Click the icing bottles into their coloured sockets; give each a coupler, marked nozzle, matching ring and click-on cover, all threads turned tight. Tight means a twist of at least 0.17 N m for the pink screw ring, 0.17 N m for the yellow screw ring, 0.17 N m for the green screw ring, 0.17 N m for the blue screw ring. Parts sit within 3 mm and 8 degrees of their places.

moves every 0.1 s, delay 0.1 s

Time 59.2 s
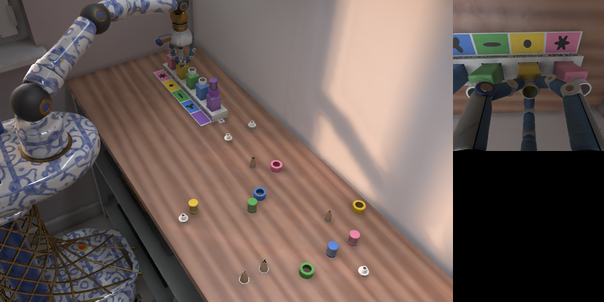C544 R463752646501600504499496600021t500484644i517510645m484511645e401680592

R500504500
R500496500
R500496500
hold
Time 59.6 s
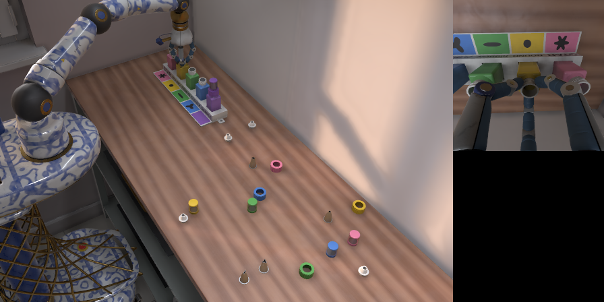C544 R463752646500600503499497600021t500483645i517509646m484510646e401680592

R500497499
hold
Rt500518490i474486484m525486484
R500498499t500506497i491495496m509495496
R500499499t500499500i501500500m499500500
R499500499t500499500i501500500m499500500
Rt500499500i501500500m499500500
Rt500498499i501500499m499500499
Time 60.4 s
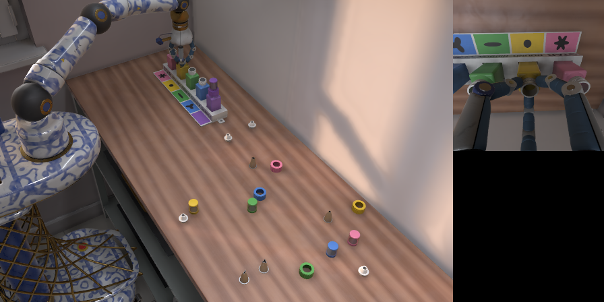C544 R463752646500600503499497600026t500481645i519511646m481512647e401679592

Rt500497499i502501499m499500499
Rt500498500m499500499
hold
hold
hold
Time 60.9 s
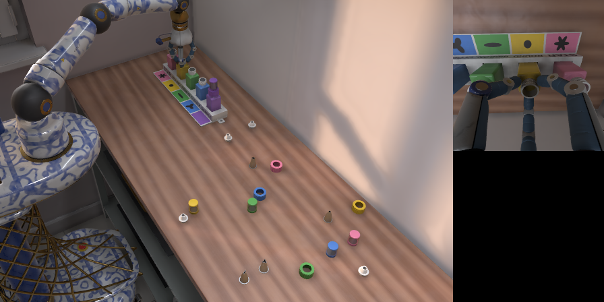C544 R463752646500600503499497600030t500478645i521512646m480512646e401679592

hold
R500488499
R501474497t500499502i500500501m500499501
R505461490t500500501i498499500m502498500
R510455481t500508497i487493495m513492495
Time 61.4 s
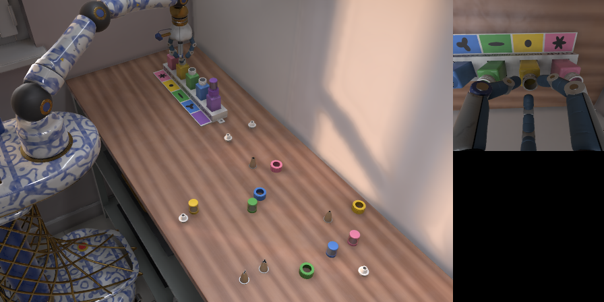C544 R463745645500600503499497600031t500478646i521512646m480512646e401677591

R517460469t500499500i499500500m500500501
R522469460499501500500e504480485
R525480454m494504503e505482485
R527489451t500498501e506484484
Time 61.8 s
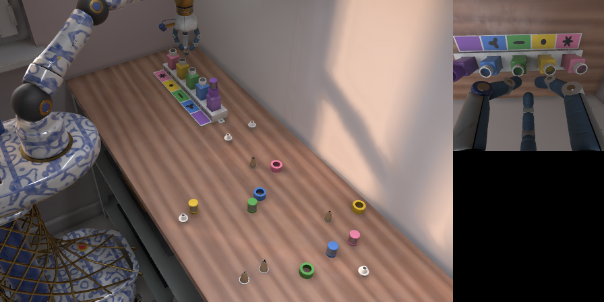C544 R471730631500600503500497600027t500478646i518511645m482510646e403668585

R527496449m499501500e508486484
R528500448499501500500i500500501
R527503449
R527505449
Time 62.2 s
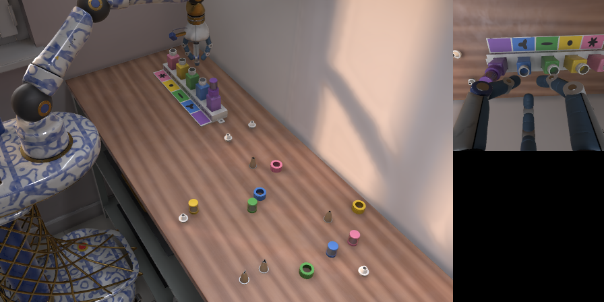C544 R481728609500600502500498600030t500477646i520512646m480511647e406662578

R527505449
R528506449e517500485
R528508449499501499500e518503486
R527511450e519505485
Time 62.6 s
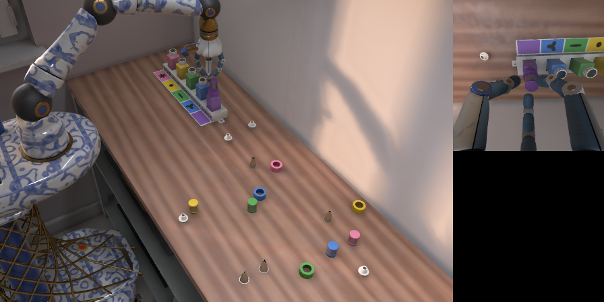C544 R492731588500600502501498600030t500477646i520511647m480511647e412660570

R525517451e521508484
R524523455e522511485
R522533460499501500500e521516488
R518540466
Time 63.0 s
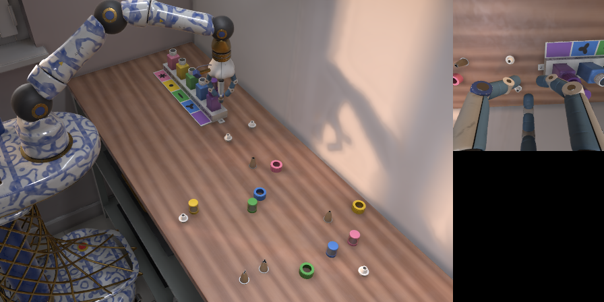C544 R502739567500600501501499600030t500477646i520511647m480511647e421664564

R513547474
R509548482500501499500
R505542490
R502532496
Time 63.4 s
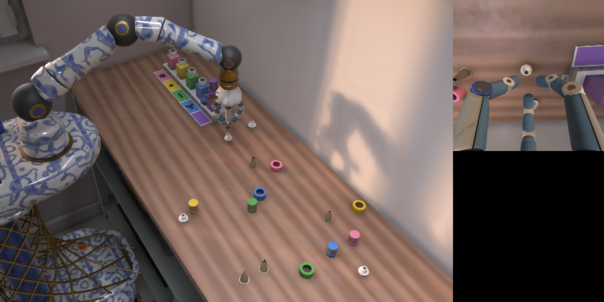C544 R507760557500600501503499600030t500477646i520511647m480511647e430674560

R500517499
hold
hold
hold
R500500500499500500500
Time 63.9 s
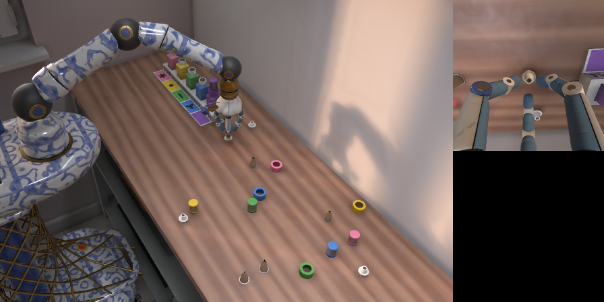C544 R507765557500600501503499600030t500477646i520511647m480511647e431675560

R500501500
R500507500
R500514500t500502500i497498500m503498500
R499516500t500505500i495497500m504497500e502509504
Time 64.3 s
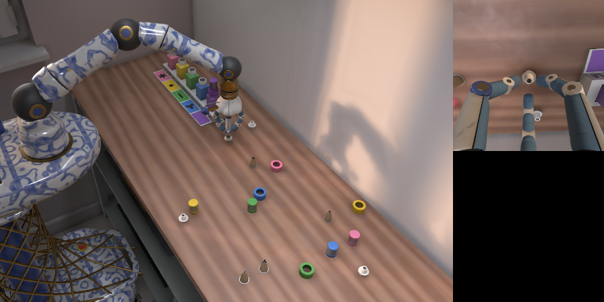C544 R507766557500600500503500600030t500477646i520511647m480511647e431676560

R499512500m505497500
R500506500t500505500i495497500m505497500
Rt500505500i495497500m505497500
Ri495497500m505497500
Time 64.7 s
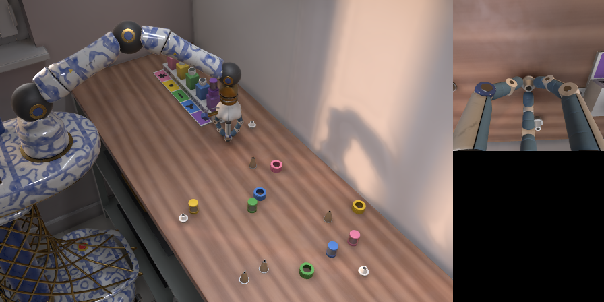C544 R507771557500600500503500600018t500483646i514508647m486508647e432679561

Rt500505500i495497499m505497499
Rt500505500i499500499m501500499
Rt500501499i497499498m503499498
Rt500504497i490495495m510495495
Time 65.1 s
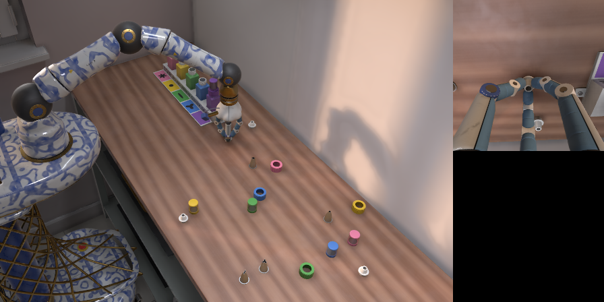C544 R507771557500600500503500600012t500487647i512507648m487507647e432679561

Rt500509495i484491491m516491491
Rt500512494i481490489m518490489
hold
R500498500m517491490
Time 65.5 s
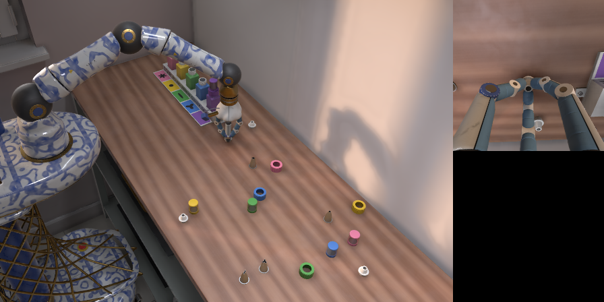C544 R507771557500600500503500600009t500487646i511506647m489506646e432679561

R499488500i483491490
R498476501
R494462505500501500500
R488454509
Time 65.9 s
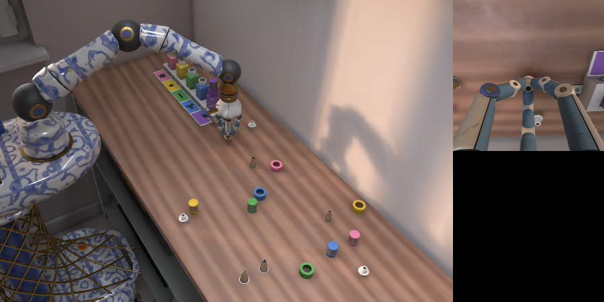C544 R507764557500600500503500600009t500487646i511506647m489506646e429674561

R478454516e474469509
R470461521e469470513
R464469527e465471514
R461476531500501501500e464475514
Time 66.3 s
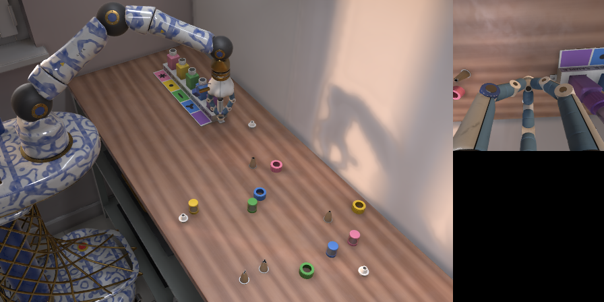C544 R499748563501600500504500600009t500487646i511506647m489506646e420664564

R464480537
R470481541
R478480547
R487480550499501500500
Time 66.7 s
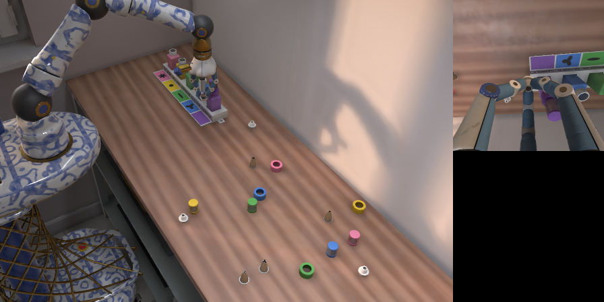C544 R485739578500600500505500600009t500487646i511506647m489506646e407655570

R496484552
R502489552
R504503549501500501500e513529516
R504518541
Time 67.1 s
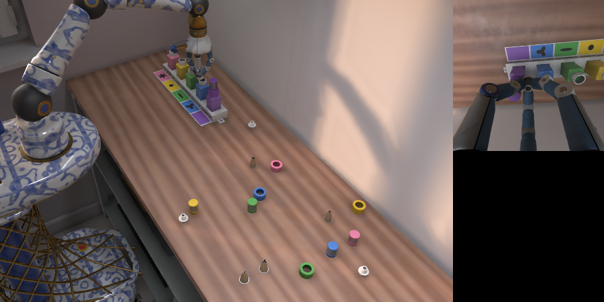C544 R483732600501600499506501600009t500487646i511506647m489506646e406659576

R503526526501501500500
R502525511501501500500
R501515502
hold
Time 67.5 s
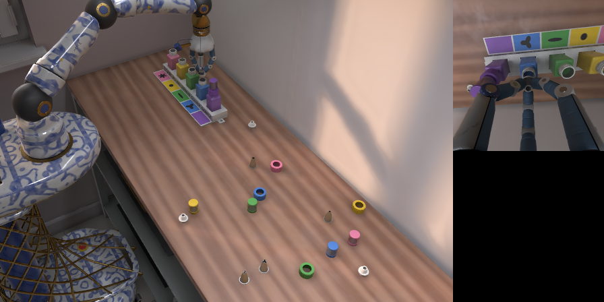C544 R484740612500600499507501600009t500487646i511506647m489506646e410669580

hold
Rt500512494i482492490
R500500500
hold
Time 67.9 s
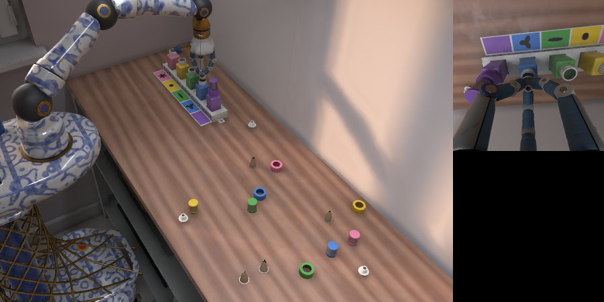C544 R484742612500600500507500600009t500487646i511506647m489506646e410670580

R500502500
R499506499
R499509499
R499508500
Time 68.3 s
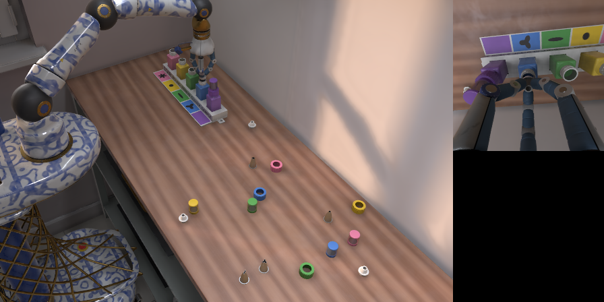C544 R484744612500600500507500600009t500488646i511506647m489506646e410670581

R500506500
R500505500
R500504500
hold
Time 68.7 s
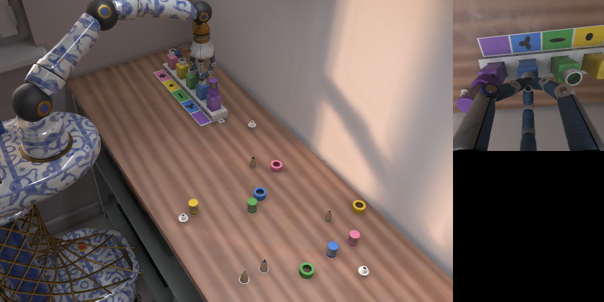C544 R484746612500600500507500600009t500488646i511506647m489506646e410671581

hold
Rt500506497i491496496m508495496
R500500500t500501500i499500500m501500500
Rt500499500i501500500m499500500
Rt500498500i501501500m499501500
Rt500498499i502501499m498501499
Rt500497499
Rt500495500i505503500m496503500
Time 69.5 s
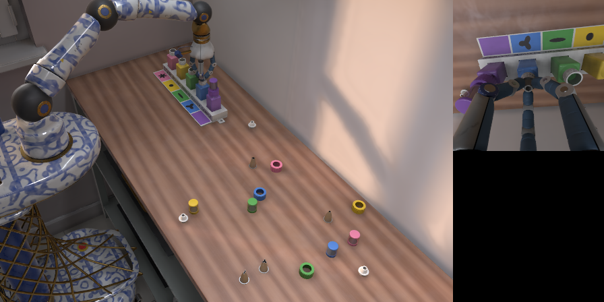C544 R484746612500600500507500600014t500485646i513507647m487507647e410671581

Rt500496501i504503500
R500496500t500498501
R500486499i501501500m499501500
R501473495t500496500i503502500m497502500
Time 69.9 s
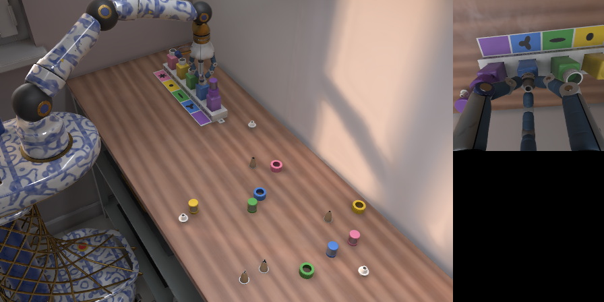C544 R484746612500600500507500600023t500481646i517509647m483509647e410671581

R503461487t500494500i505503500m495503500
R505459476e497481488
R508467462e497480485
R509480453500500500500e498480483
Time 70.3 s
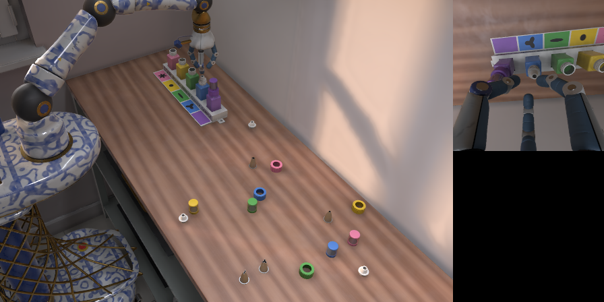C544 R485732606500600500507500600032t500476647i521512647m479512647e409664577

R511491447e500482482
R512499445499500499500
R512506445
R511510445
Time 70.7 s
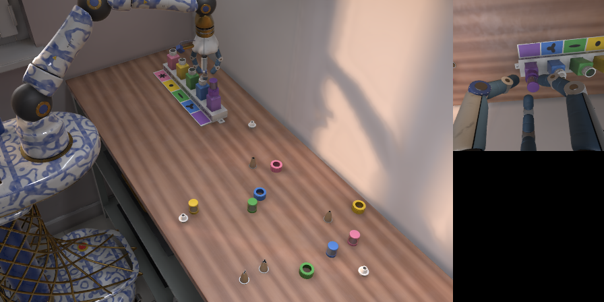C544 R489728582501600500507500600035t500475647i522513647m478513647e409655568

R511512446
R511512447e510498486
R511513446e512500486
R511513446499501499500e513501484
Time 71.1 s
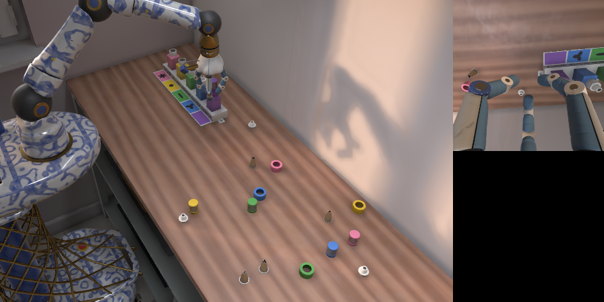C544 R493732562501600500507500600035t500475647i522513647m478513647e412654563

R511513446e515502482
R511512447e516504481
R511513447e518506480
R511513447e518507479
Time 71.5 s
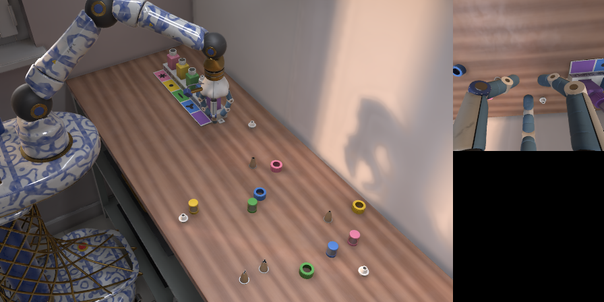C544 R497737539501600499507501600035t500475647i522513647m478513647e419655555

R511513446e519508477
R511512446500500499500e519510476
R511512446
R511513447
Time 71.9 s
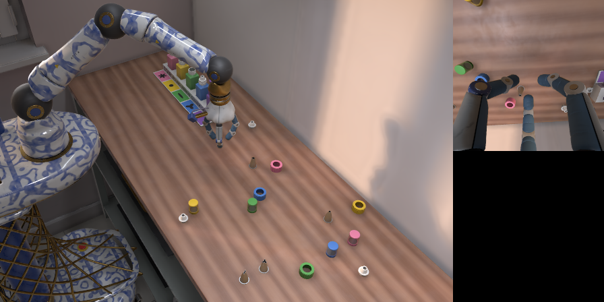C544 R501743517502600499507501600035t500475647i522513647m478513647e427658545

R511513446
R511513447499501499500
R511513447
R511513446e516524467
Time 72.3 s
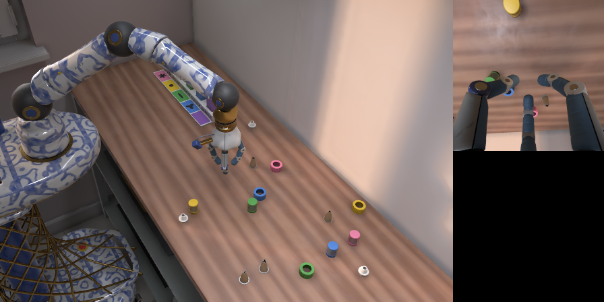C544 R505748494502600499508501600035t500475647i522513647m478513647e434665532

R511513446500500499500e515527464
R511513446
R510512448
R509511452500500498500
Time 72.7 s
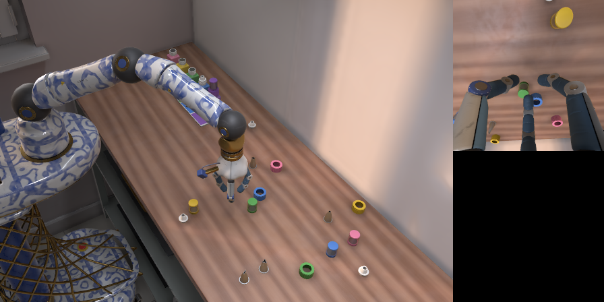C544 R509754471502600499508501600035t500475647i522513647m478513647e440676515

R508509461
R506506473
R503503487
hold
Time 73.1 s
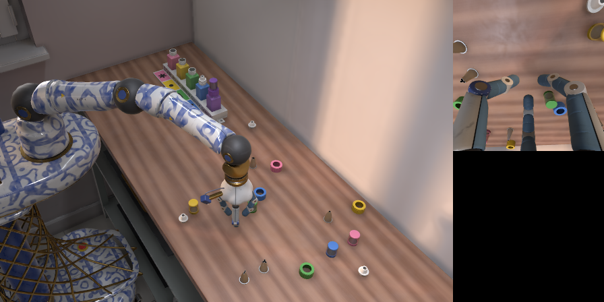C544 R511758455503600499508501600035t500475647i522513647m478513647e441688499

R500500500
hold
B500499500
B500492500
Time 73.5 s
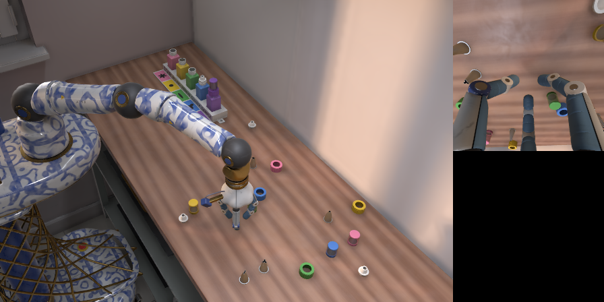C544 R512758454503600499508501600035t500475647i522513647m478513647e441689498

B500482500
B500471500
B500463500
B500457500
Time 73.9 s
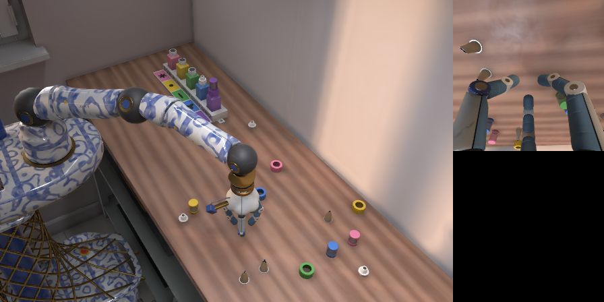C544 R516758446503600499508501600035t500475647i522513647m478513647e445689493

B500455500
B500456500
B500462500
B500470500
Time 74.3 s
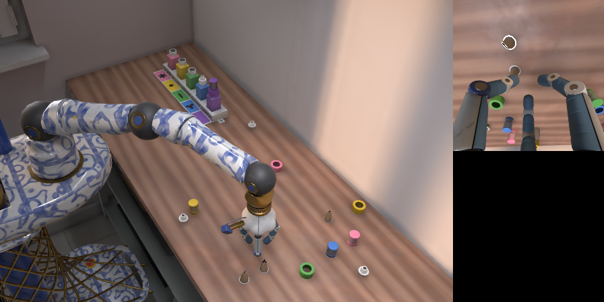C544 R526758431503600499508501600035t500475647i522513647m478513647e454689477

B500480500
B500491500
hold
hold
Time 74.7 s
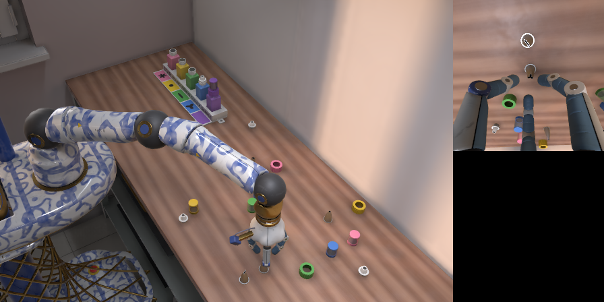C544 R530758424503600499508501600035t500475647i522513647m478513647e459689469

hold
hold
hold
hold
R500513500
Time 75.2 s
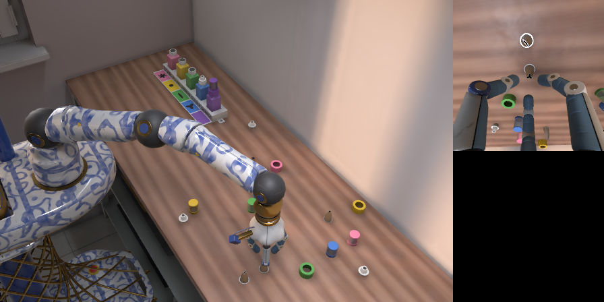C544 R529758425503600499508501600035t500475647i522513647m478513647e459689469

R499525500
R499531501
R500528501t500503500i497499500m503498500
R500521500t500505500i495498500m505497500
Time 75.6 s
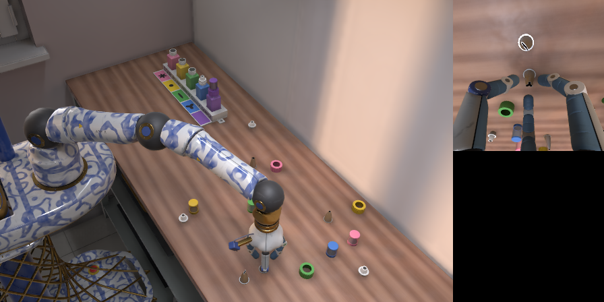C544 R529766425503600499508501600035t500475647i522513647m478513647e460692470

R500513499t500505500i496497500
R499506500t500505500i496497500m505497500
Rt500505500i496497500m505497500
Rt500505500i495498500m505497500
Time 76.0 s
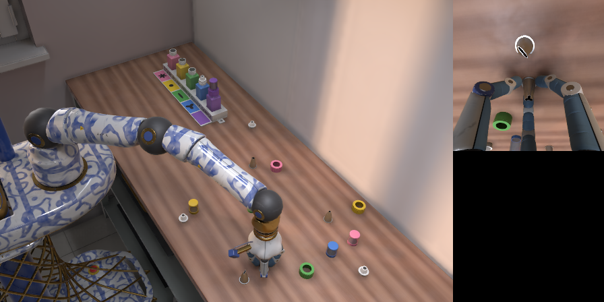C544 R529773425503600499508501600023t500481647i517510647m483509647e460695470

Rt500505500i495497500m505497500
Rt500505500i495497500m503498500
Rt500504498i494496497m507496497
Rt500508495i488493492m513493492
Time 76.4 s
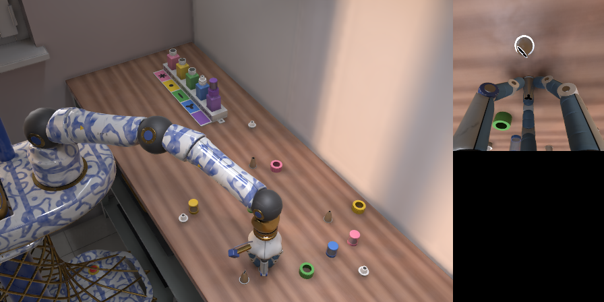C544 R529773425503600499508501600016t500484647i515508648m486508648e460695470

Rt500512493i483490489m518490488
Ri484491490
Rm516492490
R500498501i484492491
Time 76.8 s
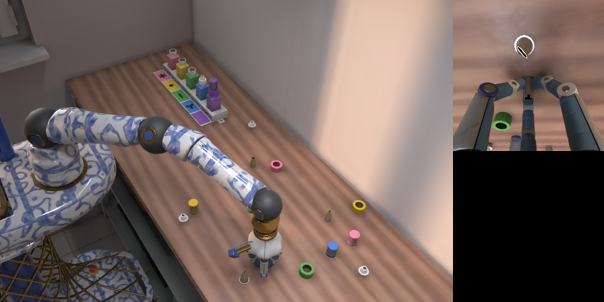C544 R529773425503600499508501600014t500485646i514507646m488507646e460695470

R499491505
R497483513500501500500
R493479528500502500500
R489479542500502501500
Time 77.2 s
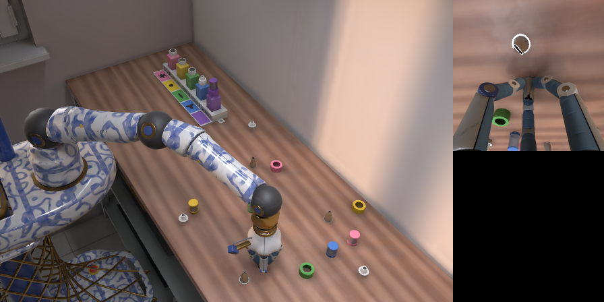C544 R529770427504600499508501600014t500485646i514507646m488507646e460691472

R486480550500502501500e493463547
R486482552500502501500
R486484553500502501500i483493491
R486485552500502501500
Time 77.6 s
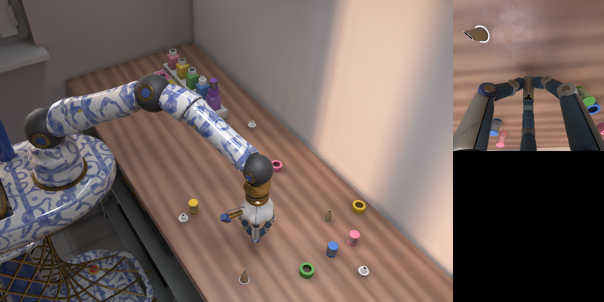C544 R523761449504600499512501599014t500485646i514507646m488507646e456671495

R486485552500502501500
R486485553500502501500e482479536
R486485553500502501500e481482535
R486486552501502501500e480484531
